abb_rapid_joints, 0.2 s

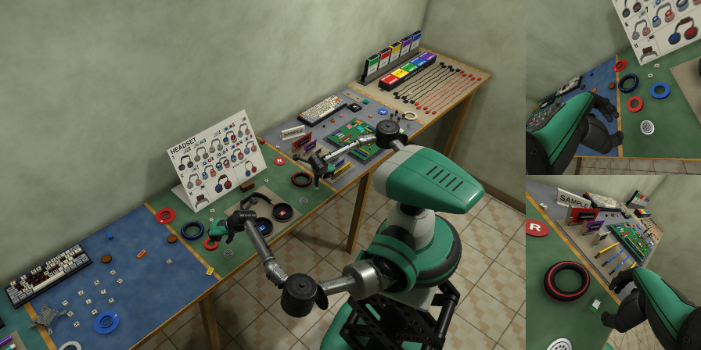R joints 101 45 -98 107 69 -116 146, 481 -238 64, 1 -1 -100, 5 -100 1, 44, tips 15 17 124, 24 76 125, 6 77 125, -10 41 66, -22 39 59. L joints 116 60 -105 94 73 -61 46, 616 299 134, 0 0 -100, -99 -10 0, 26, tips 16 -28 123, 23 -68 125, 6 -68 124, -10 -40 65, -21 -39 59. Torso joints 221. Base. Camera -40 1058 1426, 38 -61 -70, -85 -53 0
T_ROB_R: MoveAbsJ [101.4,45.0,-97.9,107.3,69.4,-115.6,145.9], vmax, fine, tool0;
T_ROB_R: g_MoveTo 43.9;
T_ROB_R: Set_thumb [15.2,17.2,124.0];
T_ROB_R: Set_index [23.8,75.6,125.1];
T_ROB_R: Set_middle [6.4,76.6,125.0];
T_ROB_R: Set_ring [-9.7,40.6,65.7];
T_ROB_R: Set_little [-21.6,38.7,59.3];
T_ROB_L: MoveAbsJ [115.6,59.7,-105.0,94.3,72.6,-61.3,46.1], vmax, fine, tool0;
T_ROB_L: g_MoveTo 25.5;
T_ROB_L: Set_thumb [15.7,-27.7,123.3];
T_ROB_L: Set_index [23.3,-68.1,125.0];
T_ROB_L: Set_middle [5.8,-68.3,124.4];
T_ROB_L: Set_ring [-9.8,-40.3,65.0];
T_ROB_L: Set_little [-21.4,-39.1,59.0];
Set_torso [221.0];
Set_base [0.0,0.0,0.0];

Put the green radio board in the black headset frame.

T_ROB_R: MoveAbsJ [103.4,43.3,-100.8,104.9,73.2,-115.3,150.8], vmax, fine, tool0;
T_ROB_R: g_MoveTo 46.4;
T_ROB_R: Set_thumb [15.2,16.0,124.4];
T_ROB_R: Set_index [23.8,77.0,125.3];
T_ROB_R: Set_middle [6.9,77.5,125.4];
T_ROB_R: Set_ring [-9.8,40.7,65.6];
T_ROB_R: Set_little [-21.4,38.7,59.2];
T_ROB_L: MoveAbsJ [111.9,62.0,-106.5,90.2,71.6,-55.5,43.0], vmax, fine, tool0;
T_ROB_L: g_MoveTo 33.5;
T_ROB_L: Set_thumb [15.2,-22.3,124.4];
T_ROB_L: Set_index [23.2,-71.1,125.3];
T_ROB_L: Set_middle [6.8,-70.9,125.3];
T_ROB_L: Set_ring [-10.3,-40.3,66.3];
T_ROB_L: Set_little [-21.3,-39.0,58.9];
Set_torso [219.8];
